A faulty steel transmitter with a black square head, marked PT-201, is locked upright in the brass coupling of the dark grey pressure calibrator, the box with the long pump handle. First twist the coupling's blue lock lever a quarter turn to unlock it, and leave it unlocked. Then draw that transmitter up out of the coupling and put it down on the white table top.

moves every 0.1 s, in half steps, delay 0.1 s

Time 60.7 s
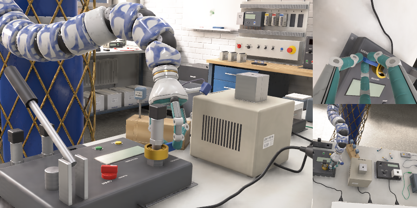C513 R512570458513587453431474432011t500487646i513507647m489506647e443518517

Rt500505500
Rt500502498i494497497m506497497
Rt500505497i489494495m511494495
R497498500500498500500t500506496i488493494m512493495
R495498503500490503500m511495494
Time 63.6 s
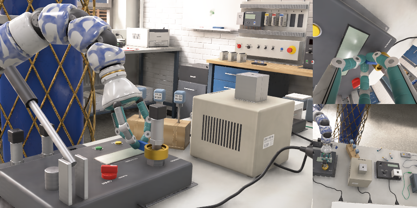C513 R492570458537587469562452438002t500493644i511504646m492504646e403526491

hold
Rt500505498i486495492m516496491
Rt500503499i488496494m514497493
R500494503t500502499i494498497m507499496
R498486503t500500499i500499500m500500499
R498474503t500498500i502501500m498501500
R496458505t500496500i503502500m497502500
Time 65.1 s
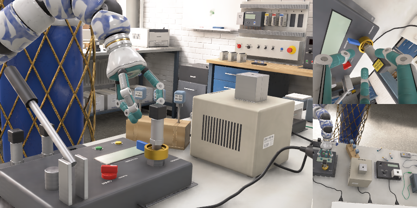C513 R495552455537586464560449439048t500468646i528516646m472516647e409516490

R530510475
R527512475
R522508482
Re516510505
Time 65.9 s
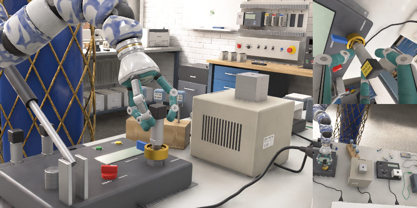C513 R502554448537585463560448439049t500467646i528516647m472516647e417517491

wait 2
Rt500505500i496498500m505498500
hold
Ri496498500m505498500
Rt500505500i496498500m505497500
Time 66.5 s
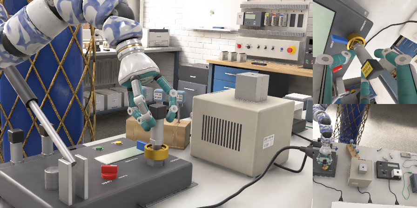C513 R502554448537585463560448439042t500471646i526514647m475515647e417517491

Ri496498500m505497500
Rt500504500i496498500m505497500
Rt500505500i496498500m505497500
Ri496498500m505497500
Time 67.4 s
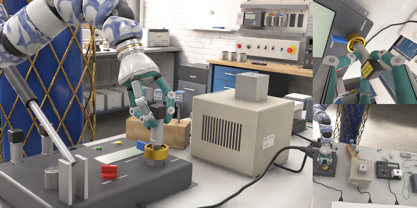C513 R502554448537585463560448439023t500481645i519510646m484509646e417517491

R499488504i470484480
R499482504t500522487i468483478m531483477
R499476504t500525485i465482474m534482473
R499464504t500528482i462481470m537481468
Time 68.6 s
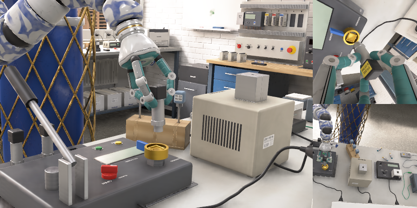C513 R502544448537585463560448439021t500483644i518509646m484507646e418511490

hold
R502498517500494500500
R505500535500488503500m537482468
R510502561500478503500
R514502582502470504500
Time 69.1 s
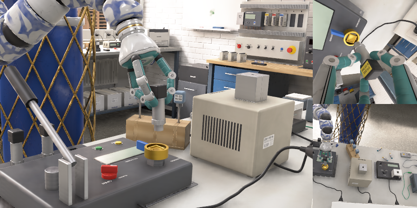C513 R502544450537585464562448441021t500483644i518509646m484507646e418512490

R518504603502462504500
R519506617503456505500e491492511
R523512625503452505500
R522520627502452507500
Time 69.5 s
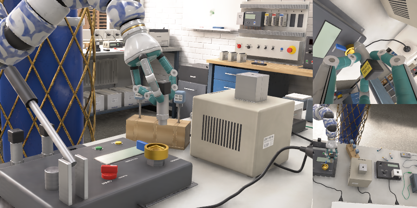C513 R505544466542587472573450454021t500483644i518509646m484507646e418513492

R521544619502456504500
R518572603502462504500
R512600576502472504500
R507614549503482502500
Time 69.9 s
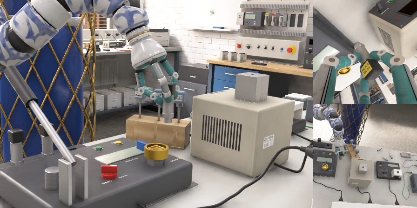C513 R509551485545588483584452473021t500483644i518509646m485507646e418517496

R501612524e478548518
R498600509e476540514
R499572502e481528508
R500550500498500499500
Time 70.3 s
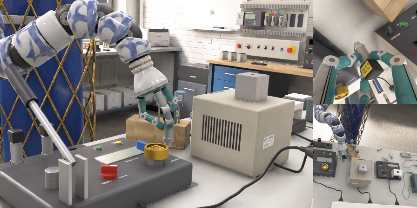C513 R510569491544589488586454479021t500483644i518509646m485507646e416526501

R498536499
R497526500
R499516502
hold
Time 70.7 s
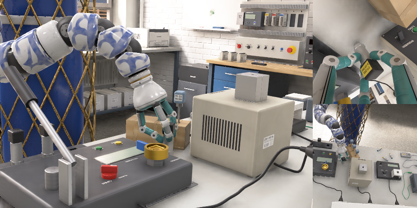C513 R510577491544589488586454479021t500483644i518509646m485507646e415530502

R500502503
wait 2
R500498500
Ri463479468m538482468
hold
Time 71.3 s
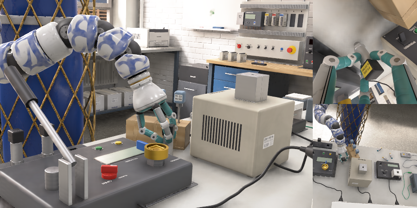C513 R510577491545589488586454479021t500483644i518510646m485508646e414531502

R500500503
Rt500517491i475486484m526488484
Rt500503499i495497498m505498498
Rt500498500i501501500m499501500
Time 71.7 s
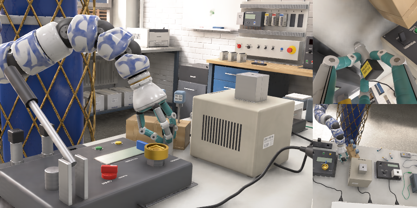C513 R510577491545589488586454479021t500483644i519509646m485508646e414531502

Rt500496500i503501500m497501500
Rt500492500i506503500m492505500
Rt500484501i511507500m486508500
Rt500488501i508506500m488508500
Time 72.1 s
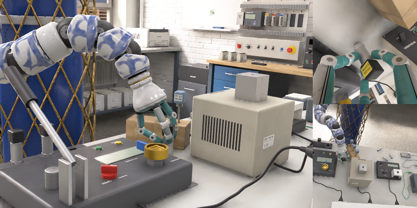C513 R510577491545589488586454479030t500478645i522511646m481510646e414531502

Rt500493501i504504500m494504500
hold
hold
R499494502
R492486504
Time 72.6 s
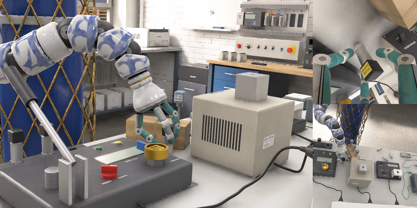C513 R510577491545589488586454479052t500466646i529517646m470517646e414531502

R485472506
R478458508
R471442508
R464420510501500498500
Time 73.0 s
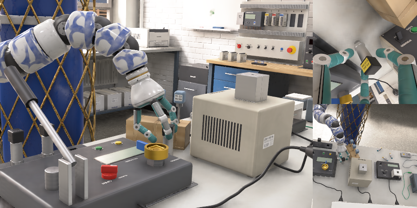C513 R508573492545588488586453479052t500466646i529517646m470517646e413529501

R460404512500500497500e472452470
R459398511498500496500e467434461
R461406510e470428464
R470424509500500497500
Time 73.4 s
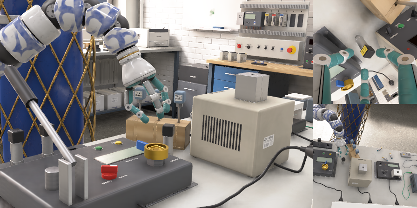C513 R502559493547587487585452479052t500466646i529517646m470517646e408522496

R481442508
R491464505
hold
hold
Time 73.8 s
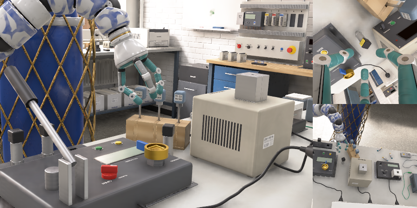C513 R498549494548587486584450480052t500466646i529517646m470517646e405515493

hold
R499500502
hold
hold
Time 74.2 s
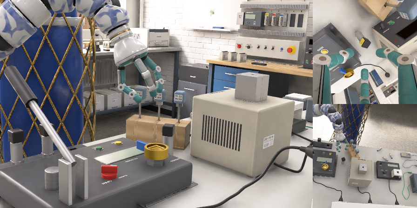C513 R498548494548587487584450480052t500466646i529517646m470517646e406514492

hold
hold
hold
hold
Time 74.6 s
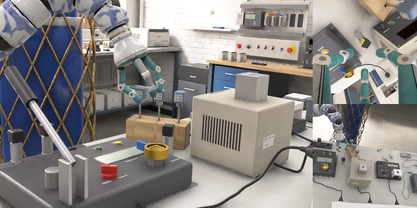C513 R498548494548587487584451480052t500466646i529517646m470517646e405514492

done
